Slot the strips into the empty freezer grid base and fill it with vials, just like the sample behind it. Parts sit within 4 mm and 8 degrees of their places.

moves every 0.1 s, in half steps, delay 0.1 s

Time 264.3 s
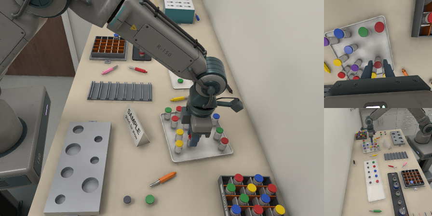C546 R536642351500600500504500400030e459540355

hold
R500500500500500500487
hold
hold
hold
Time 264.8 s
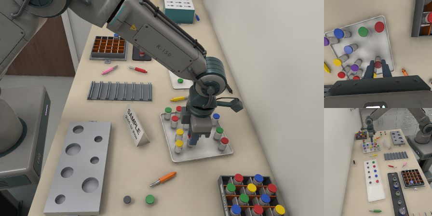C546 R536642351500600500504500400020e459540355

R500486500
R500462500500500500496
R497438503
R493422507
R481428531
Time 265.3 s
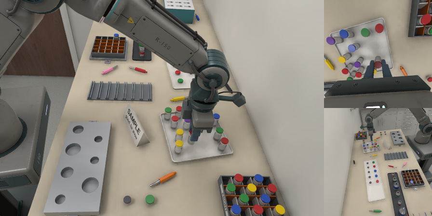C546 R536635352500600500504500400020e456538355

R458450565
R437476598
R426490615
R425498620
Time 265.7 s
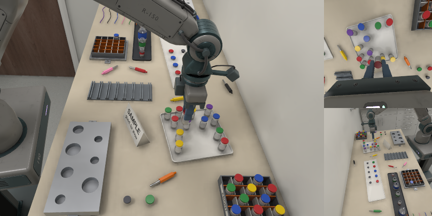C546 R528625363501600500504500400020e447531359

R422500622500500503500
R422502622
R422500622
R423500621
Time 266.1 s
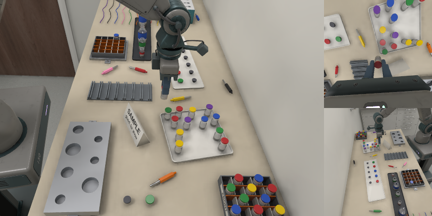C546 R513624387500600500504500400020e437526367

R423500621
R423502621
R422500622
R422500622
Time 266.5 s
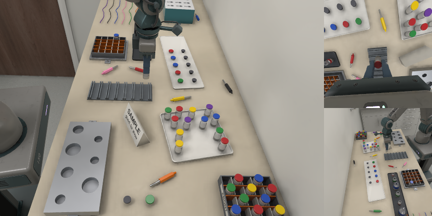C546 R498625412500600500504500400020e430524374

R423500621
R423500621
R423500621
R423500621
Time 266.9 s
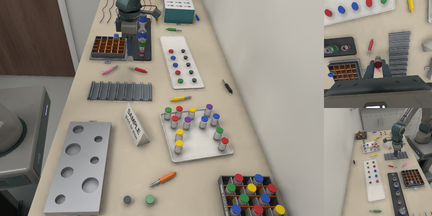C546 R482625437500600500504500400020e426525382

R423502621
R423500621e485526567
R422500622e484532571
R426502618e485536569
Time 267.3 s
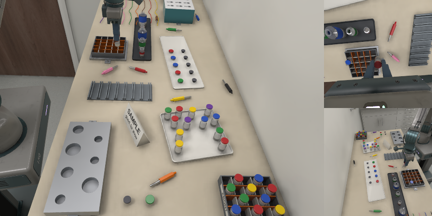C546 R467625461500600500504500400020e424529394

R432504610e488538567
R443510590e489536560
R457520567e493532550
R474532541
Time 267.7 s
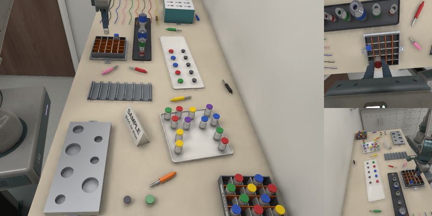C546 R453626483500600500504500400020e421536407

R489540520
R497534506
R501518499499500501500
hold
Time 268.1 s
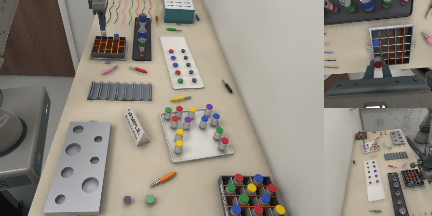C546 R450633489500600500504500400020e421540412

hold
hold
R500502500
R500506500
R500516500
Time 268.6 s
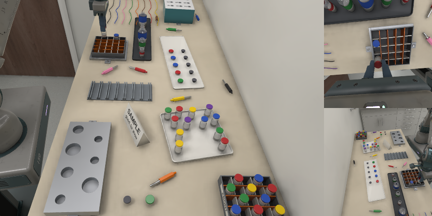C546 R450633489500600499504499400020e421541413

R500524500
R500528497
R500528497
R501528499
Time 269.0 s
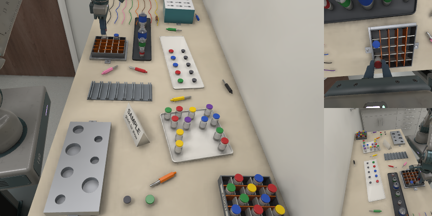C546 R450638489500600499504499400020e422542414

R500526500
R500516500
hold
R500502500
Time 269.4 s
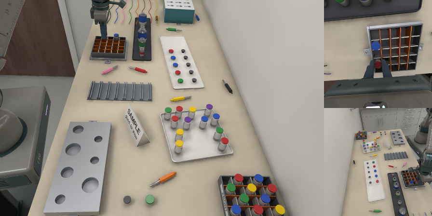C546 R450642489500600500504500400020e422543415

hold
hold
R500502500500500500510
hold
hold
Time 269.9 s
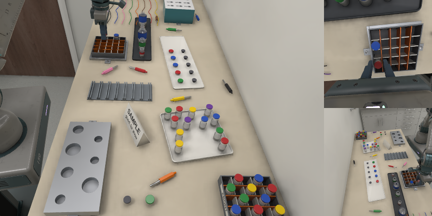C546 R450643489500600499504499400030e422543415

hold
R500486500
R501466499
R514450483
R535450456
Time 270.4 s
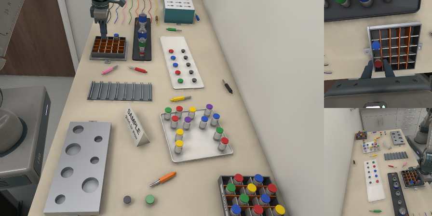C546 R450640489500600499504499400030e422542415

R560464427
R580482404
R589494392
R594498387
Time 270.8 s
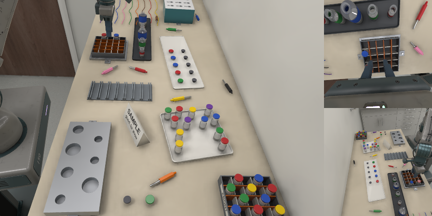C546 R460632476500600500504500400030e424536405

R592500389
R592500389500500500500
R592500389
R591500387
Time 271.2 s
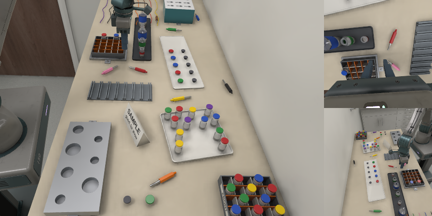C546 R479632454500600500504500400030e430531394

R592500389
R592498389
R592500389501500499500
R592500389
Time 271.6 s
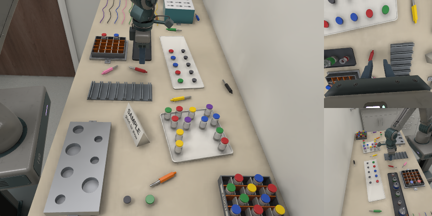C546 R497632431499600500504500400030e436530384

R594500387
R594500387
R592500389
R594500390
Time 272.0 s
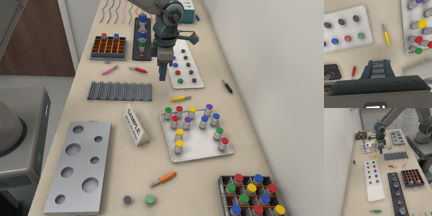C546 R516632408500600500504500400030e445532376

R591500390
R591500390
R584500397
R574504410
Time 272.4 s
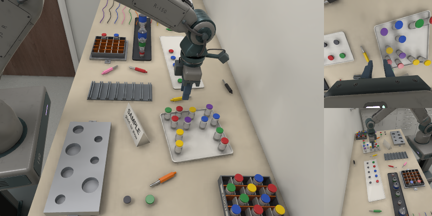C546 R534632386499600500504500400030e455539368

R559510432
R541516453
R522516474499498499500
R508510489
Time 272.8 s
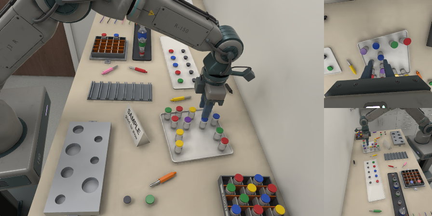C546 R546634371499600500504500400030e464546362

hold
hold
hold
R500508500
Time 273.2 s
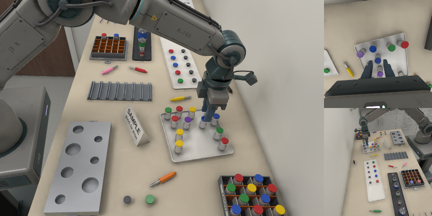C546 R547635370500600500505500400030e465547362

R500516500
R500530500
R500536500
R499528501
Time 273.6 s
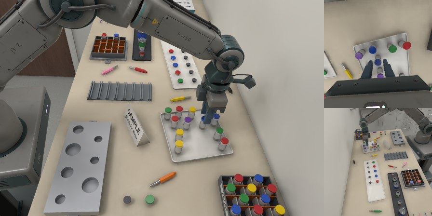C546 R547639370500600500505500400030e465548362

R500510500
hold
hold
hold
R500500500500502500487
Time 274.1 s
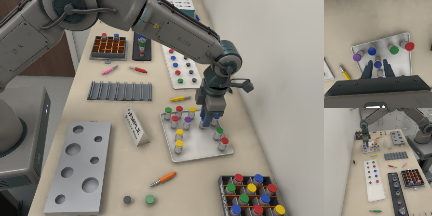C546 R547642370500600500505500400030e466549362

hold
hold
hold
R500486500
R500464500501498499496
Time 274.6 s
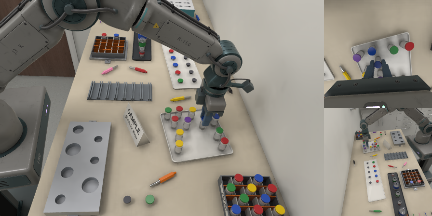C546 R547642370500600500504500400020e466549362

R497438503
R493422504500500500500
R476428524
R448450550
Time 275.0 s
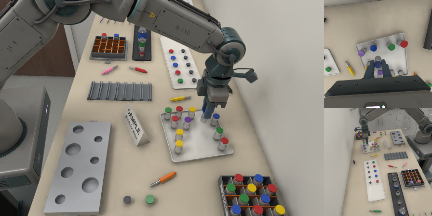C546 R547631370500600500505500400020e463545361

R420474576
R403490590
R399498594
R398500596
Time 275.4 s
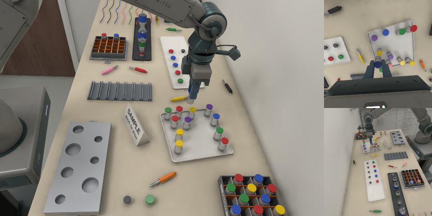C546 R533624383501600500505500400020e452535366

R399500597
R398500599
R396500597
R396500597
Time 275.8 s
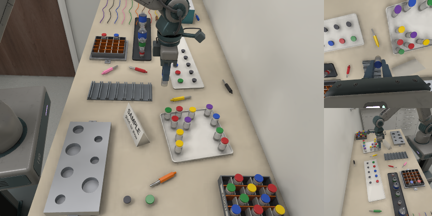C546 R513624403501600500505500400020e439528372

R398500596
R399500597500500503500
R398502596
R396500597
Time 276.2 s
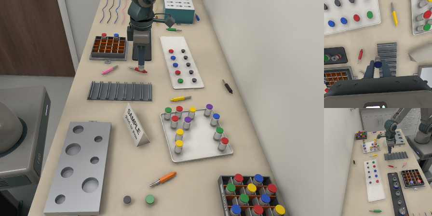C546 R492625423500600500505500400020e429524377

R398500596
R399500597
R399502597
R398500599
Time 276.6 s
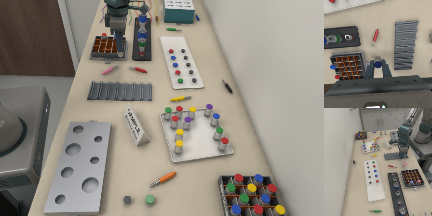C546 R472625442500600500505500400020e422523383

R401502593
R410504586
R426512570
R445522553
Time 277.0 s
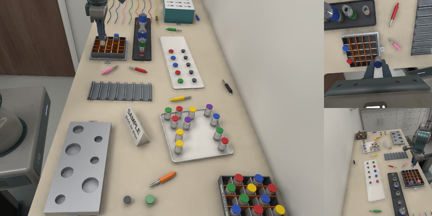C546 R452625461500600500505500400020e418525391

R466532531
R486538514
R497532503
hold
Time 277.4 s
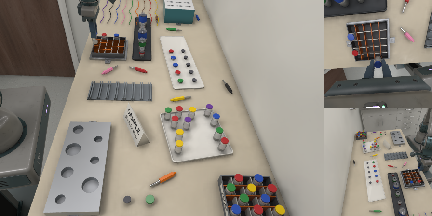C546 R444631469500600500505500400020e417528397

hold
hold
R500500500
hold
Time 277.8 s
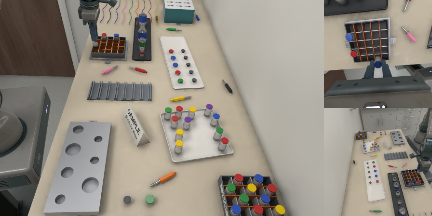C546 R444633469500600500505500400020e418529398

R500504500
R500508500
R500516500
R500522500
R499528499
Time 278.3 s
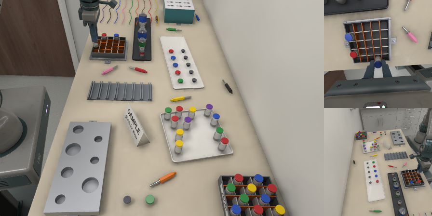C546 R444635469500600500505500400020e418529398

R501530499
R501528499
R500524500
R500516500
